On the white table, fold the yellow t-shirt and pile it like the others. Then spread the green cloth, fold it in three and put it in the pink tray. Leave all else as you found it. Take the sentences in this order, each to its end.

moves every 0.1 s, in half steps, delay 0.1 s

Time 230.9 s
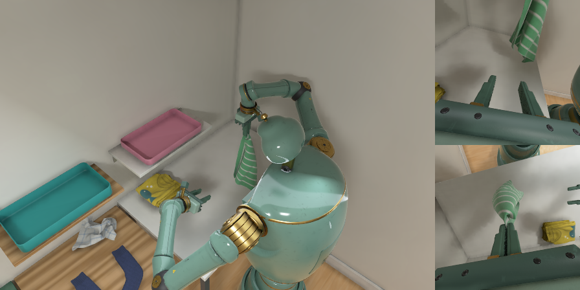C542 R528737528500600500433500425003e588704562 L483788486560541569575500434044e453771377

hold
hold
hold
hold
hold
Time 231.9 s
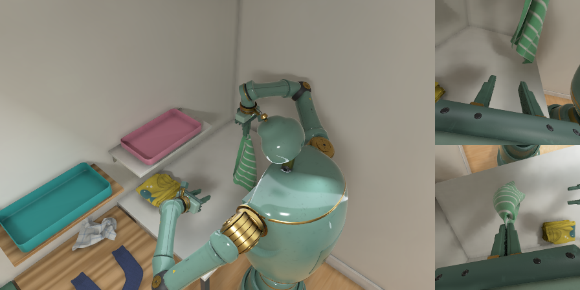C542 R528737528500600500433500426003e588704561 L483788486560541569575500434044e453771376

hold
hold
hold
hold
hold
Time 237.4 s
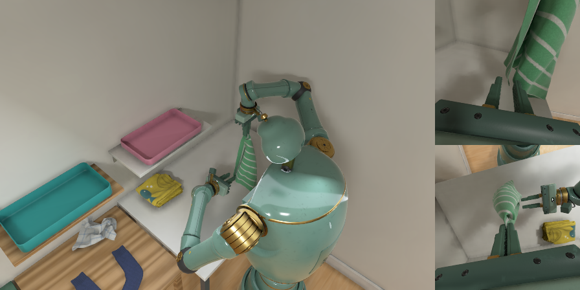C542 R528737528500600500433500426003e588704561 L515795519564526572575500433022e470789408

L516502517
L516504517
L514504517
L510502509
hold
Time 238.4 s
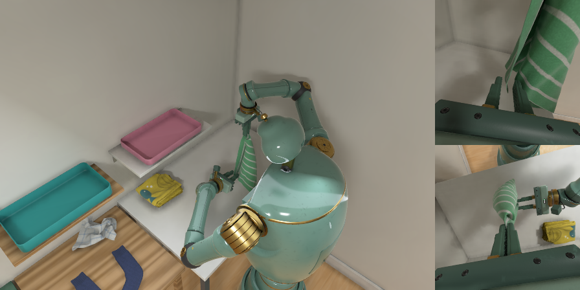C542 R528737528500600500433500426003e588704561 L519796524564526572575500434022e473790413

hold
hold
L501500502500500500492
L501500502500500500486
L503500503
L503500503500500500495
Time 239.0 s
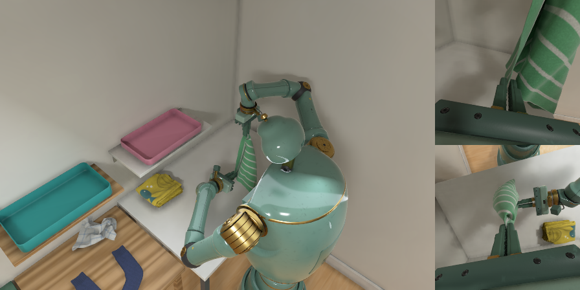C542 R528737528500600500433500426003e588704561 L519796525564526572575500434006e473790414

hold
hold
hold
hold
hold
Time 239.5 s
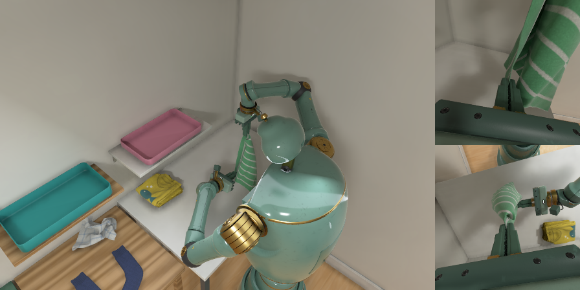C542 R528737528500600500433500426003e588704561 L519796525564526572575500434002e474790414

hold
hold
hold
hold
hold
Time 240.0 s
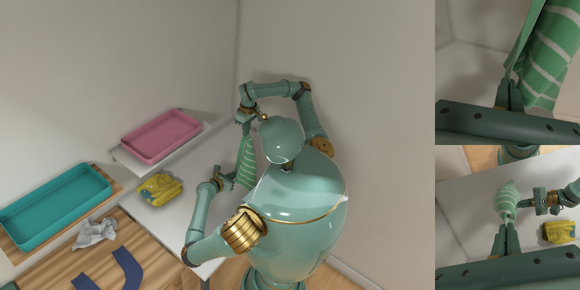C542 R528737528500600500433500426003e588704561 L519796525564526572575500434002e474790414

hold
hold
hold
hold
hold
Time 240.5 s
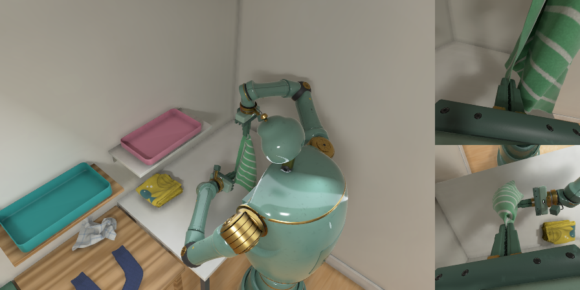C542 R528737528500600500433500426003e588704561 L519796525564526572575500434002e474790414

hold
hold
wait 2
B495500500
B483500499
B471500498
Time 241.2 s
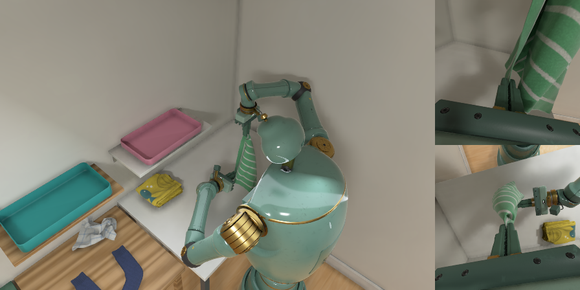C542 R528738528500600500433500426003e589704561 L520796525564526572575500434002e474790414

B468500497
B478500498
hold
hold
L497502503500500500500
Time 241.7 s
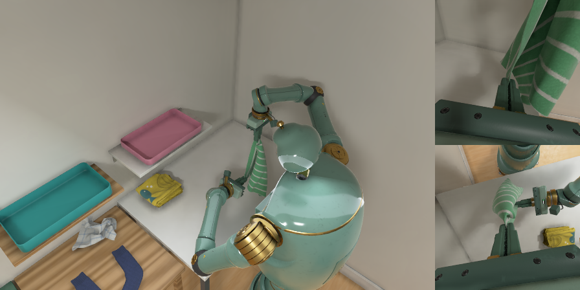C542 R538737520499600500433500426003e598704553 L530796517564526572574501433002e483790406

hold
hold
hold
hold
hold
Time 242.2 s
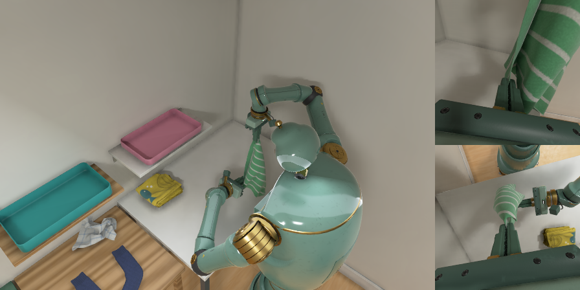C542 R538737520500600500433500426003e598704553 L529796517564526572574501433002e483790406

hold
hold
hold
hold
hold
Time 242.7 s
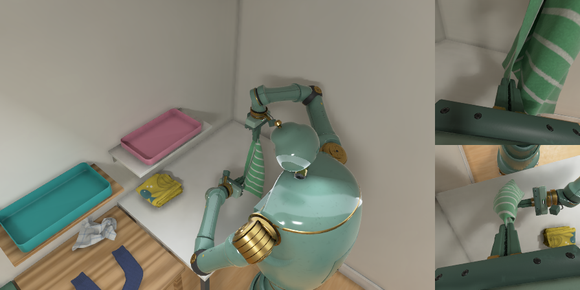C542 R537737520500600500433500426003e598704553 L529796517564526572574500433002e483790407

hold
hold
hold
hold
hold
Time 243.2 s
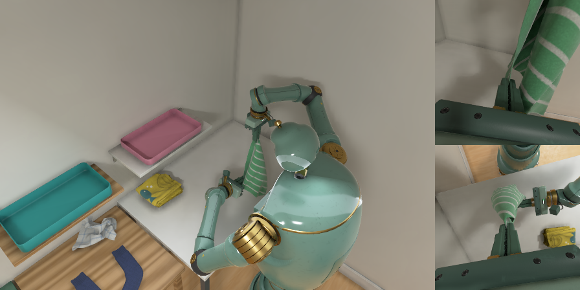C542 R537737520500600500433500426003e598704553 L529796517564526572574501433002e483790407

hold
hold
hold
hold
hold
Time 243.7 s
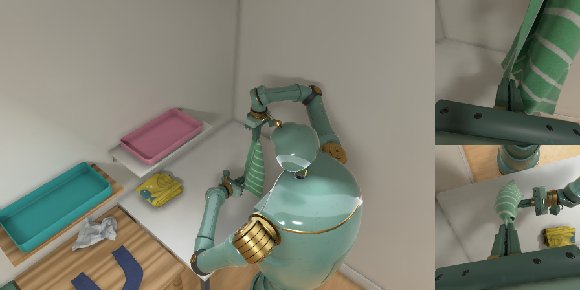C542 R537737520500600500433500426003e598704553 L529796517564526572574501433002e483790407

hold
hold
hold
hold
hold
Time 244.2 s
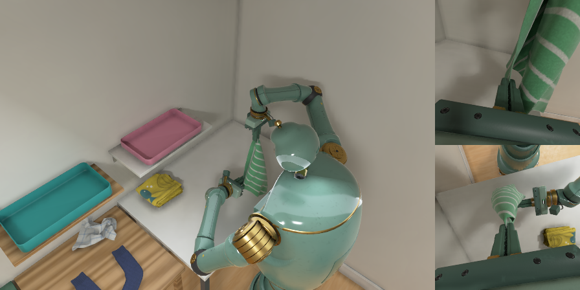C542 R537737520500600500433500426003e598704553 L529796517564526572574501433002e483790407

hold
hold
hold
hold
hold
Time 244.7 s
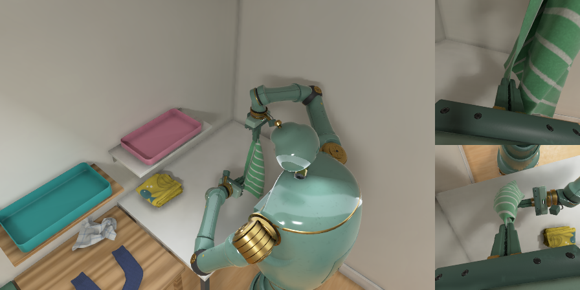C542 R537737520500600500433500426003e598704553 L529796517564526572574501433002e483790407

R503500497500492500500e501496498 L490496507502506509500
R506500493500482500500e507490498 L480492517505510518500
R506498493500478500500 L477490522505512520500
R507498491500478500500 L477488522505512520500
R507500491500480500500 L477488521506512523500
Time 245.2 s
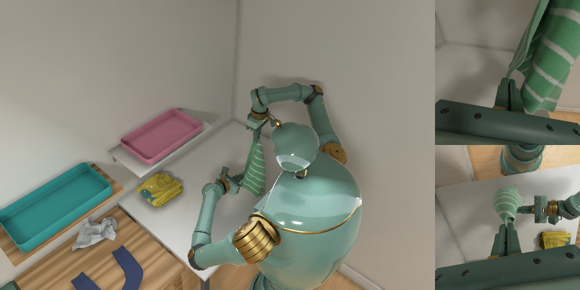C542 R538737519500600500439500421003e599703553 L526795520565530569571508430002e480786411

R504500493498480499500 L478488519506512523500
R506498493498480499500e506496500 L478486519505512520500
R507498491500480500500e505490497 L480484519505512520500
R507498491500478500500e506494500 L480484517504514522500
R506498493500478500500e504496499 L480484517504512522500
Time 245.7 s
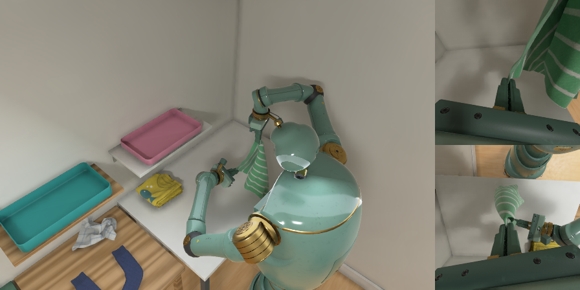C542 R540737517500600500457500410003e599703553 L520792526566541563557526422002e476779420

R506500493500480500500e504496499 L482482518505512520500
R507500491500480500500e504496499 L482482518507512521500
R507498491500480500500e506494500 L483478516507512521500
R507498491500480500500e502496499 L483476516505512520500
R506498493500478500500e504496499 L482474518504512522500
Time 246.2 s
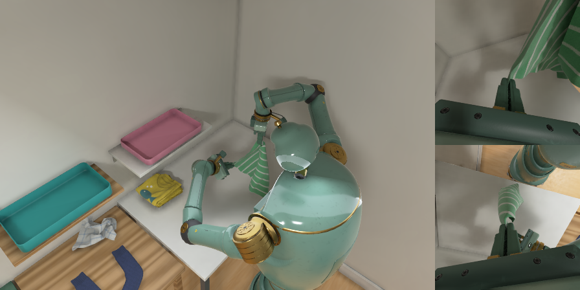C542 R541737516500600500476500403003e600701552 L515787531565551557541540418002e473771428

R506500493500478500500e504496499 L485476516505512520500
R505500491500480500500e504494499 L487470515507512521500
R507500491500480500500e502496499 L487470515506512523500
R507498491500478500500e505492497 L486472513504512522500
R506498493498478501500e509494498 L488472513505512520500
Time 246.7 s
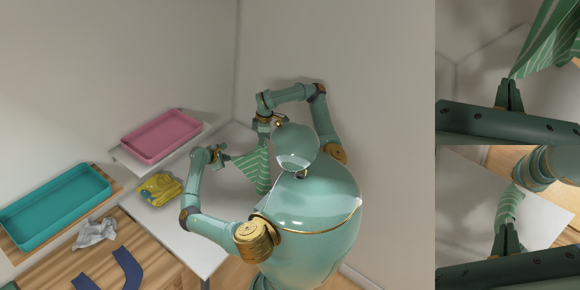C542 R543738514500600500496500400003e601700552 L510780535560560553523550417002e472761436

R506500493498480501500e505496497 L490472512507512521500
R507500491500480500500e502496499 L492470512507512521500
R507500491500480500500e502500501 L493470510505512520500
R507500491500480500500 L491468510505512520500
R506502493500480500500 L493468510506512523500
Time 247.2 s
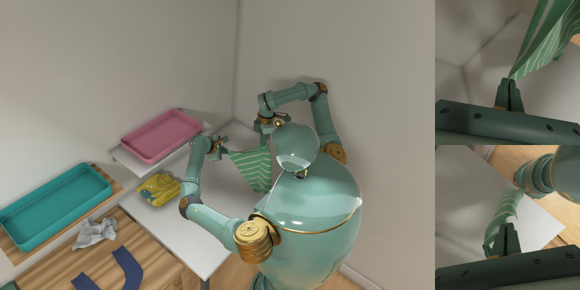C542 R544738512500600500516500401003e602699552 L507772539554569549503557418002e472751442

R506504493500478500500 L493470510506512523500
R507504491500478500500e500502500 L493470509505512520500
R507504491500480500500 L497468510505514520500
R504504493500480500500 L498470508505512520500
R506506493500480500500 L499470504507512521500
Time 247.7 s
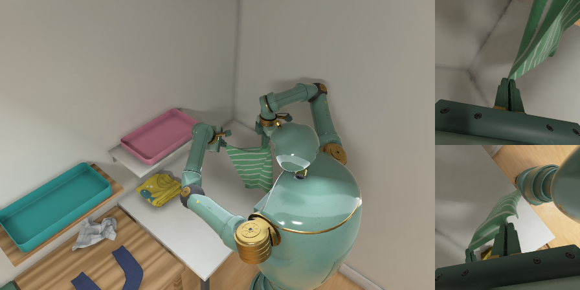C542 R546739510500600500535500406003e602700552 L505764542545576547481559421002e473742447

R507506491500478500500 L499470504507512521500
R507506491500478500500 L501472502505512520500
R506508493500480500500 L503472503505512520500
R506510493498480499500 L503472503507514521500
R507510491498480499500 L501474502507512521500
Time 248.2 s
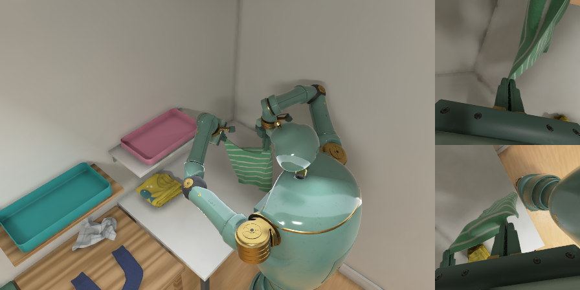C542 R547740508500600500551500414003e601703553 L505757543536581546463558427002e475734450

R507510491500480500500 L502474501504512522500
R507512491500478500500 L504472499504512522500
R507514491500478500500 L506472500505512520500
R507514491500480500500 L506474500507514521500
R504512493500482500500 L506478500505512518500
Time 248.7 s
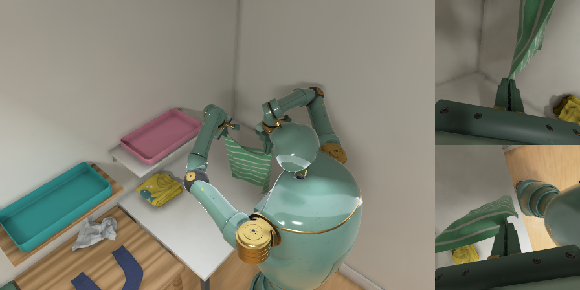C542 R549744506500600500568500427003e600707554 L506749543524585547443551436002e477728452

R504508495500488500500 L504484499503506511500
hold
hold
L501500498
hold
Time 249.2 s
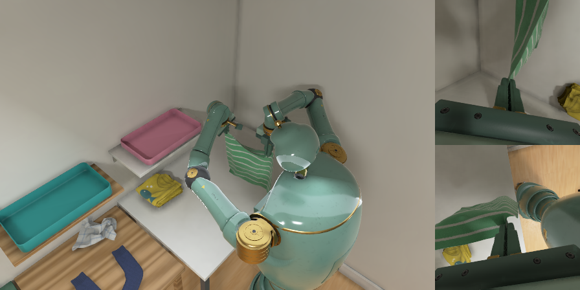C542 R550746505500600500575500434003e600708554 L507746543519586548435547441002e478725453

hold
hold
hold
hold
hold
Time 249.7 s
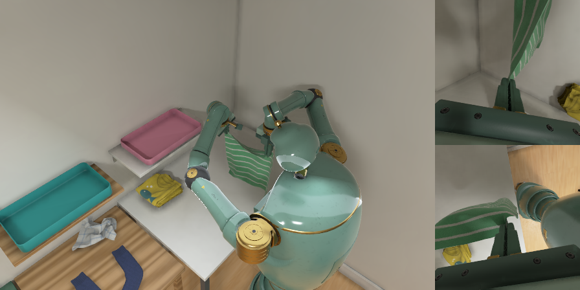C542 R550746505500600500575500433003e600708554 L507746543519586548435547441002e478725452

hold
hold
hold
hold
hold
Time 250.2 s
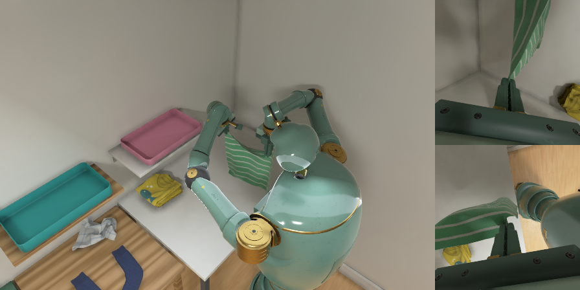C542 R549746505500600500575500433003e600708554 L507746543519586548435547441002e478725452

hold
hold
R498522499 L498522501
R496544501 L495544503
R495550503 L495552503500502500500
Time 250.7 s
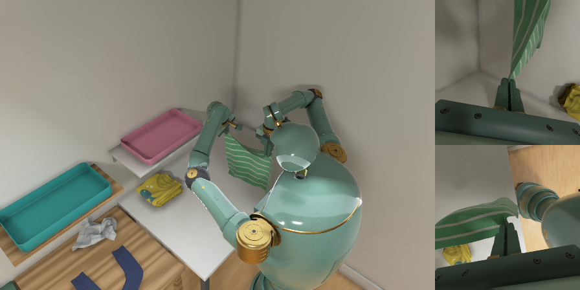C542 R549748505500600500575500433003e599710554 L507748543519586547435547441002e478726452

R496546501 L494548500
R495542496 L494542500
R493538496 L492538498
R491534493 L489536495
R486532490 L486532490502500499500
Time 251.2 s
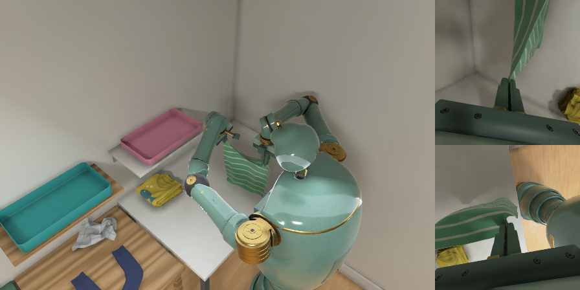C542 R548761506500600500575500433003e597719556 L505761544519586547434547441002e477735451

R482528482 L480528482
R478526477 L476526476503502497500
R473524471 L472526473503502497500
R471524471 L470524473
R473524471 L471522471502500499500
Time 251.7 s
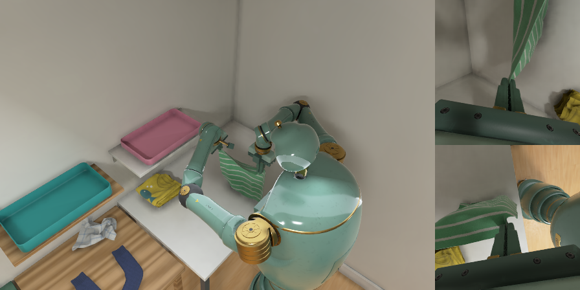C542 R542769501500600500575500433003e588725555 L499769539521584549435550443002e471742445

R475526472 L475526472
R477526472 L477526472501502496500
R479526473 L478528475501502496500
R480526476 L478528475
R480528476 L480528476502500499500
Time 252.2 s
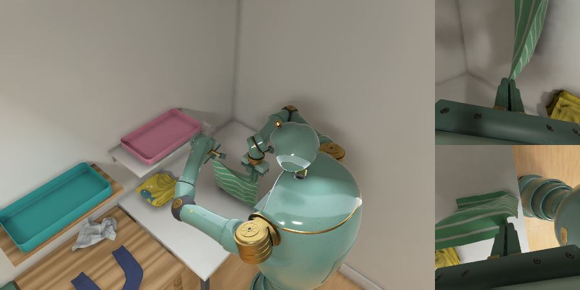C542 R535776493500600500575500433003e577730551 L492776532523583550436552444002e465749436

R480528476 L480528476
R480528476 L480528476501500498500
R480528476 L480528476501502498500
R480528476 L480528476501502496500
R480528476 L479528477
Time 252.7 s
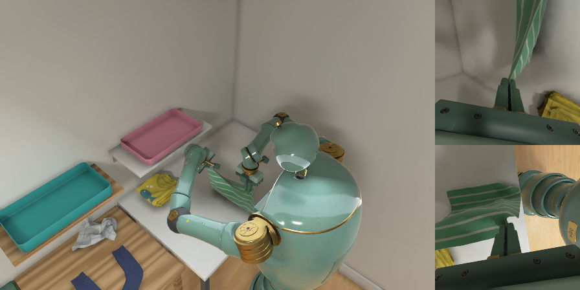C542 R529784487500600500575500433003e568737547 L486784525525582551436554445002e462755428

R480528476 L480528476502500499500
R480528476 L480528476502500499500
R480528476 L478530475501500498500
R480528476 L478530475501500498500
R480528476 L480528476503500497500
